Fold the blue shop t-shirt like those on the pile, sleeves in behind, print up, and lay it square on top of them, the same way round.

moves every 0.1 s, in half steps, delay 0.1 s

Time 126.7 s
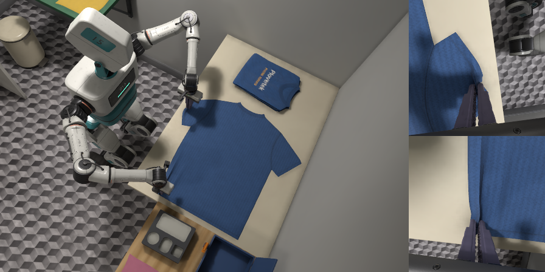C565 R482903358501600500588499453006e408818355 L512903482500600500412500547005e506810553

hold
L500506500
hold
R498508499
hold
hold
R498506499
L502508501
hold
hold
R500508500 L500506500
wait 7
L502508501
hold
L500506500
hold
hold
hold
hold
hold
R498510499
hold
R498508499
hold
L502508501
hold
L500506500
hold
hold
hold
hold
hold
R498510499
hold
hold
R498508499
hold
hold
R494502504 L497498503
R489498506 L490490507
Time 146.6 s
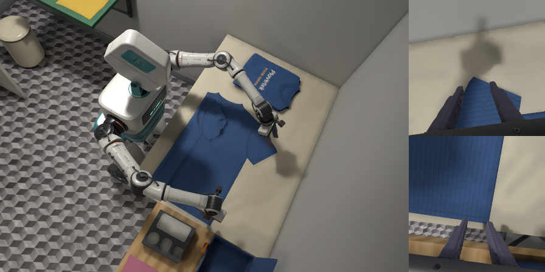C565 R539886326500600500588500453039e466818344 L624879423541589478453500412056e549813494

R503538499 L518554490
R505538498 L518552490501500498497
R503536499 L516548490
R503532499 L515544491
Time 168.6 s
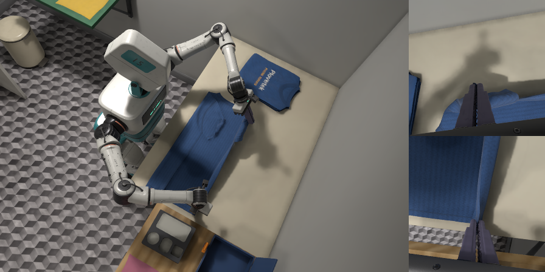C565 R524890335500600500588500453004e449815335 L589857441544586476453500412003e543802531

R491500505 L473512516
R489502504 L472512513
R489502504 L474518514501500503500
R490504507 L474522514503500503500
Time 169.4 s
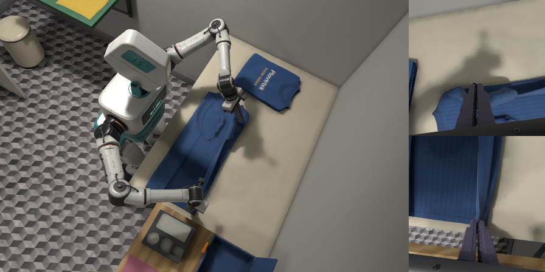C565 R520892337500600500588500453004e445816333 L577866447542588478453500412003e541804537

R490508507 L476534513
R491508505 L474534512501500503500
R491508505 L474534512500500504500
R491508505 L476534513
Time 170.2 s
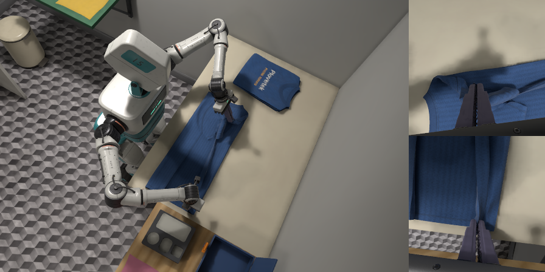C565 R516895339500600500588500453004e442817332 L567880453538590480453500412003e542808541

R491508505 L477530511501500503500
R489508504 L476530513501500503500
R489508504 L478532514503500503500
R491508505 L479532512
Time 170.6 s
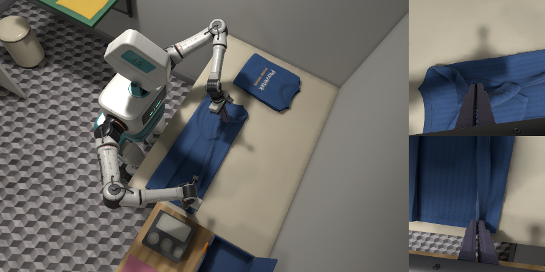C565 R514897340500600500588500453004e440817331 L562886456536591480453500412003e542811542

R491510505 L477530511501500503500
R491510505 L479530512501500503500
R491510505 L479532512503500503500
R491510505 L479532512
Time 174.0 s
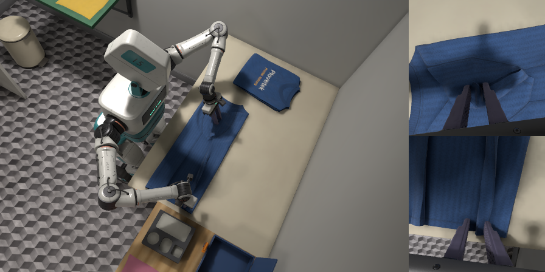C565 R508900343500600500588500453030e436819330 L553898460533593482453500412026e543814543

hold
R497500501 L499500502501500503500
R497500501 L497500501
R497498503 L497498501501500503500
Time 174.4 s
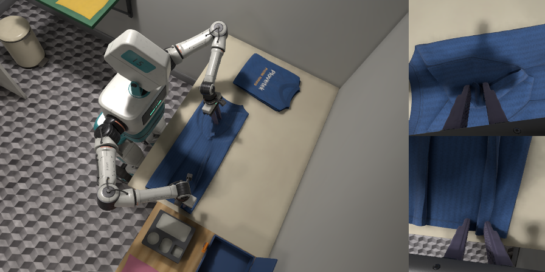C565 R508900343500600500588500453030e435819330 L553898460532593483453500412026e543814543

R494496504e493490501 L491496505506500507500
R489494506 L482494510508500512500
R482490510 L474492514507500514500
R476486513 L467488518509500515500
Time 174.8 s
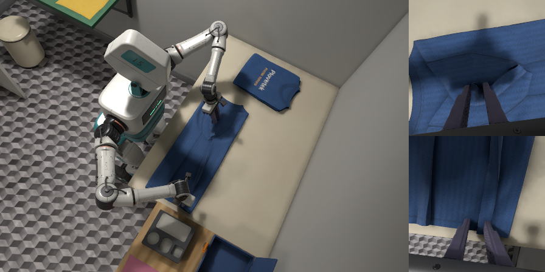C565 R505899345500600500588500453030e433817330 L550897462525596487453500412026e543813543

R470482517 L460482521509500515500
R468482516 L460482521507500514500
R480488511 L474490514505500509500
hold
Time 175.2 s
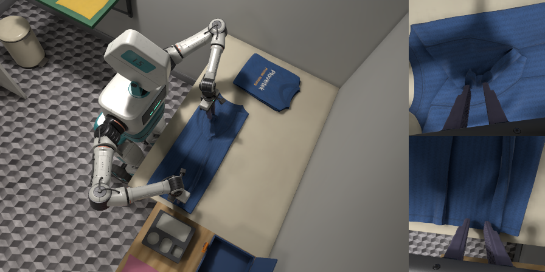C565 R499896348500600500588500453030e427817329 L542894466516598491453500412026e541812545

R500500500 L500500500
hold
hold
R500498500 L500498500
R500488500e500486500 L500488500e498482499
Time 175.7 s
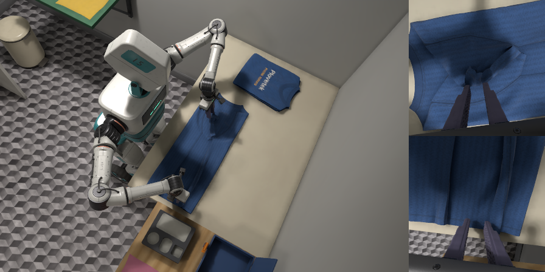C565 R499896348500600500588500453030e428817329 L542894466516598492453500412026e541812545

R500470500e500468500 L500472500e498466499
R500456500e500458500 L500456500e500458500
R500452500e498454499 L500450500e500454500
R500452500e497454501 L500452500e500454500
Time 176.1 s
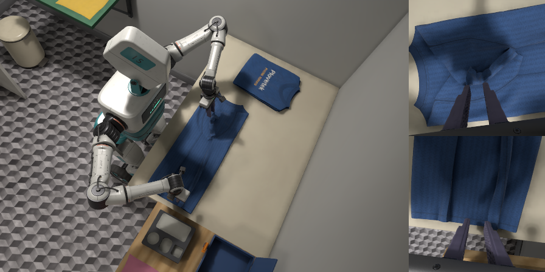C565 R499888348500600500588500453030e427809329 L542886466516598492453500412026e541803545

R500458500e500456500 L500460500e500456500
R500472500e500466500 L500472500e501466498
Re500484500 Le503484499
hold
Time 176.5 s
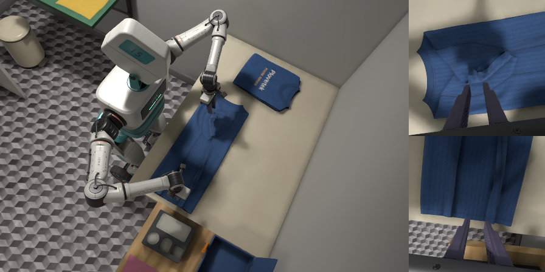C565 R499880348500600500588500453030e428802329 L542879466516598492453500412026e541796545

hold
hold
hold
L518508484501492503503
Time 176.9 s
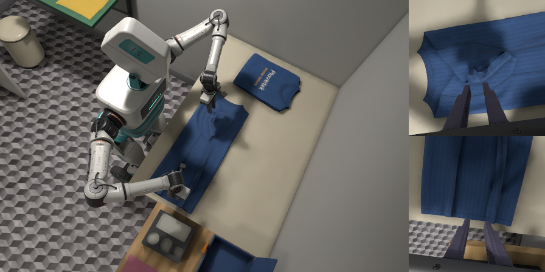C565 R499881348500600500588500453030e428802329 L542879466516598492453500412026e541796545

R500500500 L538516471503486508505
L542520466505482509500
L538520469503482508507
L532520473501484507500
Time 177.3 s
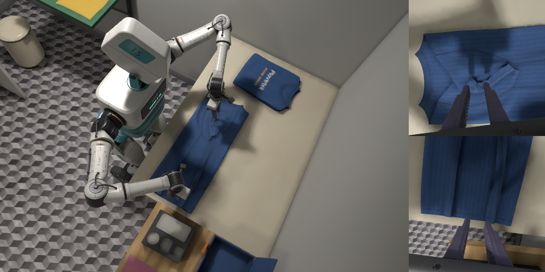C565 R499881348500600500588500453030e428802329 L550883460510599496464500407033e546797535

L528522478501484507503
L521522483502482505500
L514522489504482506500
L510526493502488505500e507504481
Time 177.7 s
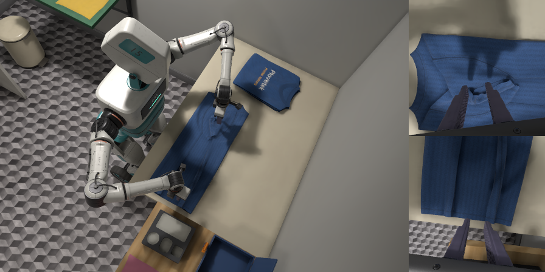C565 R499881348500600500588500453030e428802329 L555888456505600499476500403036e549799529

L508530497500494504500
L504532500500496504500
L503532499500496504500
L503528499501496503500
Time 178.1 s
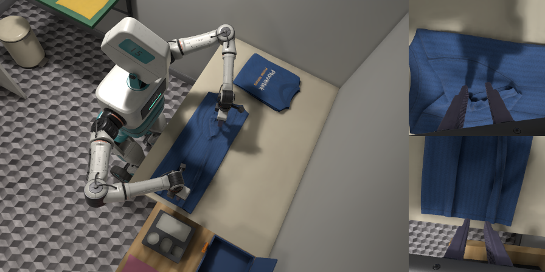C565 R499881348500600500588500453030e428802329 L556894456501600500480500402036e550802526

L500520500501496503500
L493510501
L486504502499498502500
L476502504
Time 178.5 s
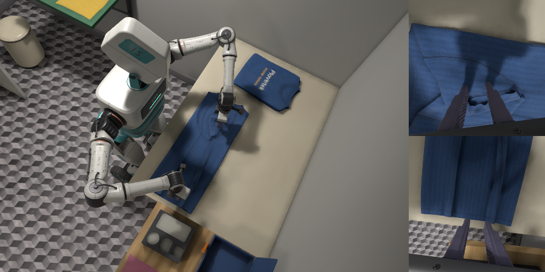C565 R499881348500600500588500453030e428802329 L555897456500600500483500402036e551803526

L469500505500500500500
L462500507
L456500509
L456500509
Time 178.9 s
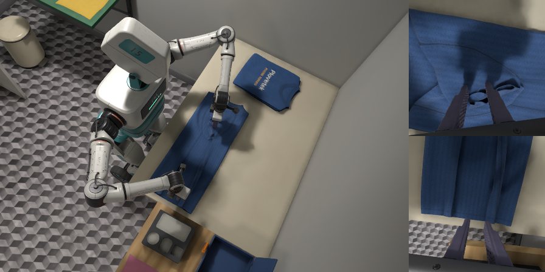C565 R499881348500600500588500453030e428802329 L547898457500600500482500402036e550802527

L457500507
L457502507e497490497
L458502509
L457502511
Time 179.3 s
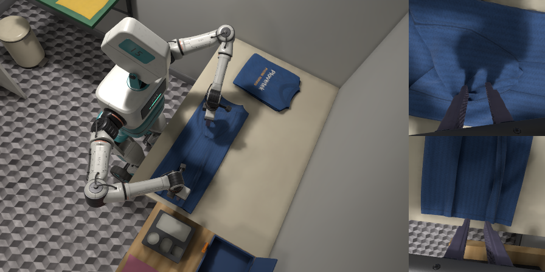C565 R499881348500600500588500453030e428802329 L537898459500600500483500402036e550801527

L457504511
L458504509
L462504507
L471502502
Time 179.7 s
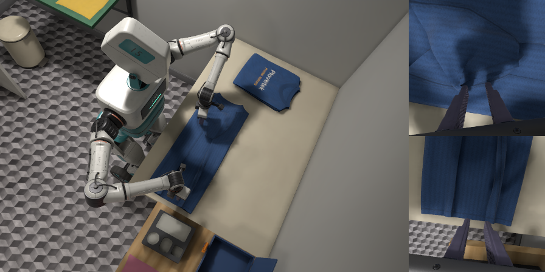C565 R499881348500600500588500453030e428802329 L528899461500600500483500402036e550801526

L478500499
L487494494
L493486492
L496474489
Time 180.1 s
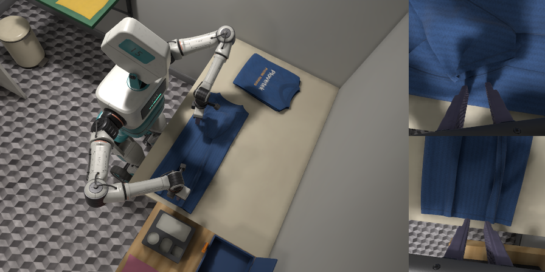C565 R499881348500600500588500453030e428802329 L525897460500600500483500402036e550800524

L496464489500500500503
L499454488
L501446487e488470501
L504440486e487466500
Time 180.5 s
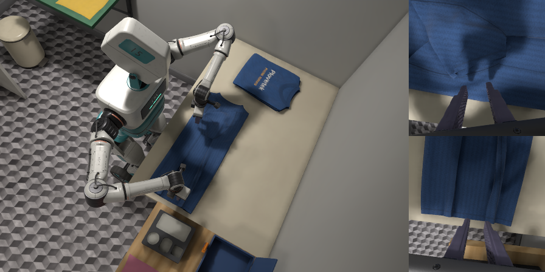C565 R499881348500600500588500453030e428802329 L525888457500600500483500402039e548795524

L504440486
L503462493
hold
hold
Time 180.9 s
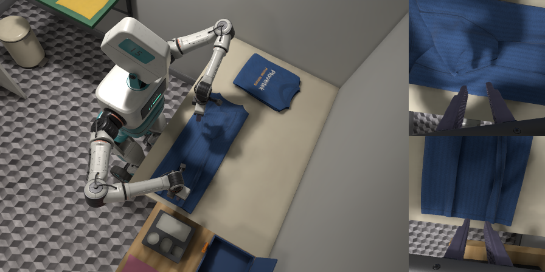C565 R499881348500600500588500453030e428802329 L526879455500600500482500402039e546791525

hold
hold
R496500509500510500500 L525500485499498497500
R489500519500520500503 L549500470497498497503
R487502523500524500500 L559500463498498495500
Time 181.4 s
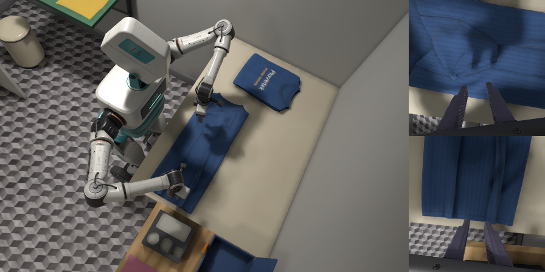C565 R498881350500600500585500447030e427801329 L531879452501600499483499401039e547792523

R489502524500524500505 L557500462498498495500
R491502524500524500500 L553500461496498494500
R493502525500524500500 L551500460496498494500
R495500524500524500500 L547500460496498494500
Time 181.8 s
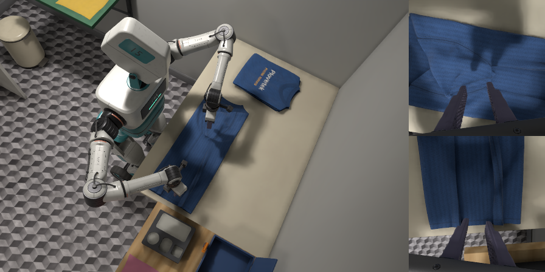C565 R496881355500600500574500432035e427801329 L543879444505600497485498401042e548793518

R496502522501524498503 L545500459496498494500e501498470
R497502525501524498500 L541500459496498494500
R500502524500524500500 L538498460496498494500
R504502524500524500500e517488506 L537500462496498494500
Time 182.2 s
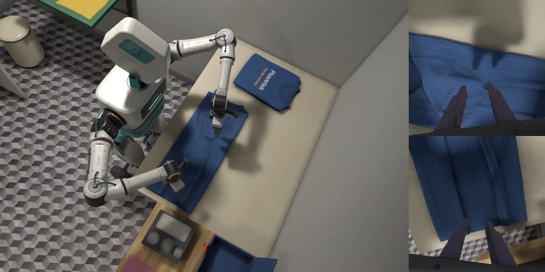C565 R496881360500600500560499420038e428800330 L552879435509599495486497401042e549793511

R507504523500524500500e517486506 L535500463496498494500
R509504524502522496500 L530500463498496495500
R509504524503520493503 L526502462498498495500
R513504524504518491500 L523504460501498494500
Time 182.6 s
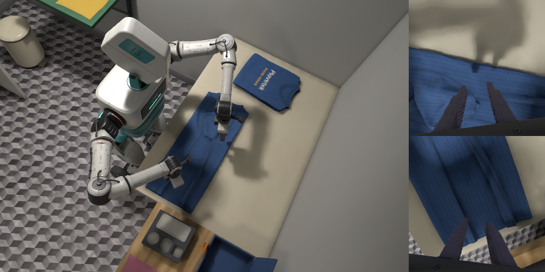C565 R497882366503600500545499411038e431798331 L559879427513599494488496401042e549794504

R515504525502518490500 L522504457
R515506525502518490500 L519504454500498496500
R515506525502520490500 L517506453500498496500
R516506527502520492500 L514508449500498496500
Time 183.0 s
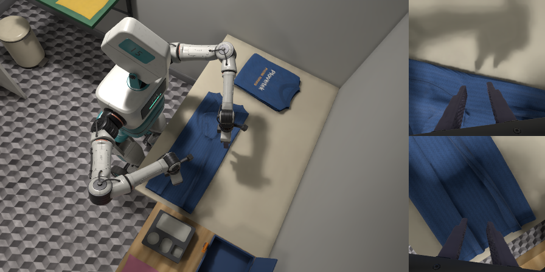C565 R500883371510599501532498405041e432798331 L563881417516599495489497401042e548796493

R518506528502520490500 L511510448500498496500
R517506530504518491500 L509512447501498494500
R517506530502518490503e520488509 L507510446501496494500
R517508530502520490500 L504512444
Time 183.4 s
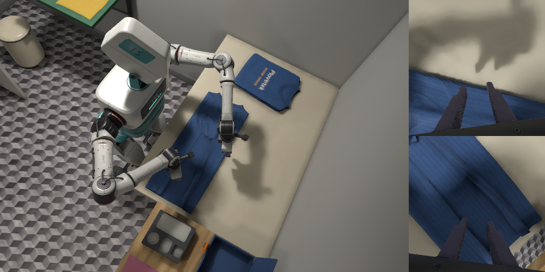C565 R504885377517599501518498402041e436797332 L565883406519598497492499400042e545800481

R519508531502520490500 L502514444500498496500
R521508532502520490500 L499514440500498496500
R521508532502518490500 L497514439500498496500
R520508533504518491500 L493514439500498496500
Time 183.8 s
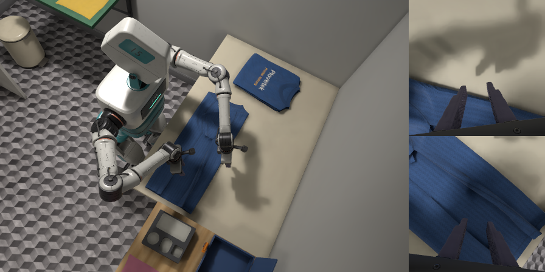C565 R509887384524597499503498400044e443796334 L565886393521598498493499400042e540805467

R519508531503518493500 L490514445501498494500
R511506518503512495500 L494508466
R504502506501504498500
hold
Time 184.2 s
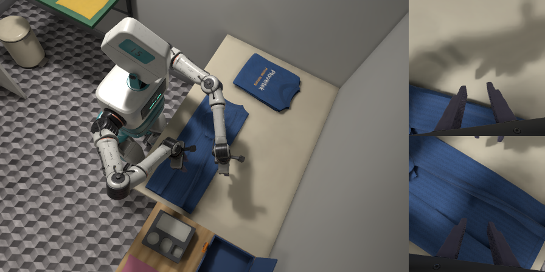C565 R511888389528596498494500400044e447796336 L564888385524597499494500400042e534809459

R500500500
B499500499
B499500492
B500500478
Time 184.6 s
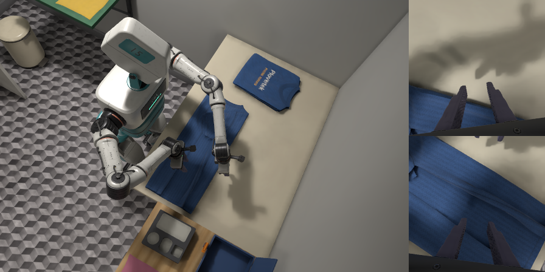C565 R510888388527596498493500400044e446796336 L563888385524597498493500400042e534809459

L499500497 B500500461
L497502497 B500500448
R498500499 B500500438
R498500499 L498500499 B500500432
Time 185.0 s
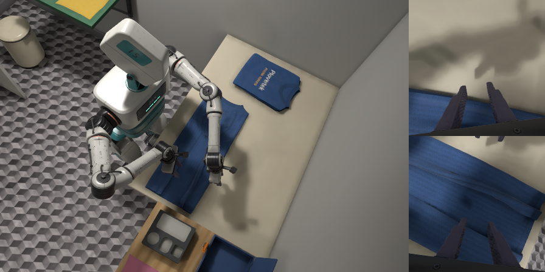C565 R498888378527596494478500402044e427796336 L550888367523597495479500402042e533809444

B500500430
B500500433
B500500440
B500500450
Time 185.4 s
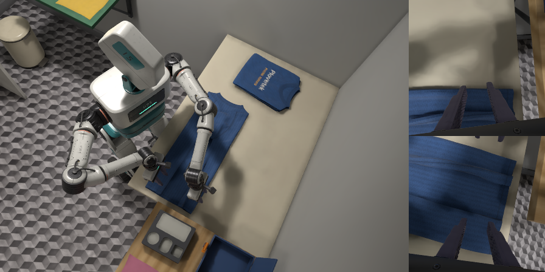C565 R480888368525596489459500409044e402796341 L528888346522597490459500409042e527809425

B500500463
B500500478
R502500501 L502500501
L504500502
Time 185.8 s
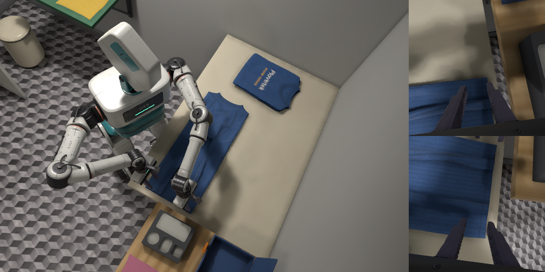C565 R473888365524596487452500412044e393796344 L519888339521597489453500412042e524809419

R502500501
hold
hold
R500510500 L500510500
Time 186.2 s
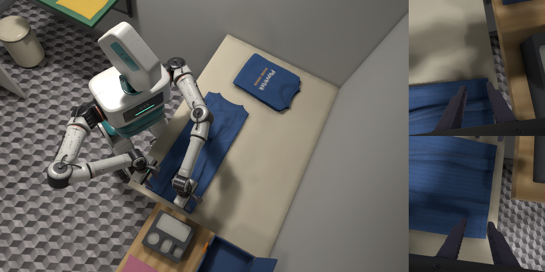C565 R473888365524596487453500412044e393796344 L520888340521597488453500412042e524809419

R502520501 L502520501
R502526501 L502526501
R502528501 L501530503
R502530501 L501532503
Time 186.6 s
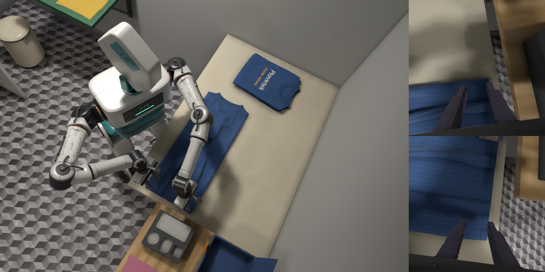C565 R473893365524596487453500412044e395798343 L520893340521597489453500412042e524812419

R502530501 L502530501
R502528501 L502526501
R500522500 L500522500
R500512500 L500512500
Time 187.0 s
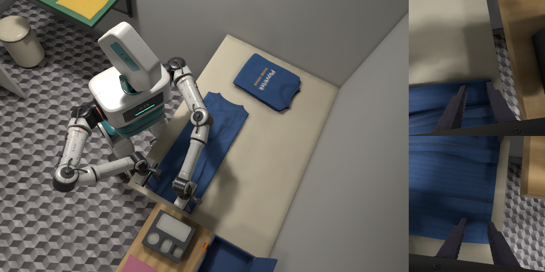C565 R474899365524596487453500412044e398802342 L520899340521597489453500412042e525815418

hold
hold
hold
R500500500 L500502500
R500502500 L500504500
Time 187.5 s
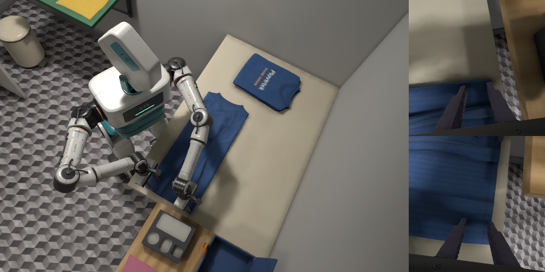C565 R474899365524596487453500412044e398802342 L520899340521597488453500412042e525815418

R500504500 L500504500
R500504500 L500504500
L500504500
R500504500 L500504500
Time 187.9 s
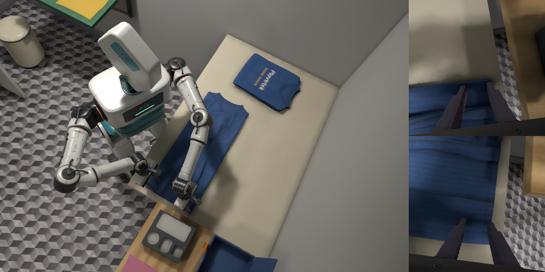C565 R474900365524596487453500412044e398802341 L520900340521597488453500412042e525816418

L500504500
R500504500 L500504500
L500506500
R500502500 L500508500
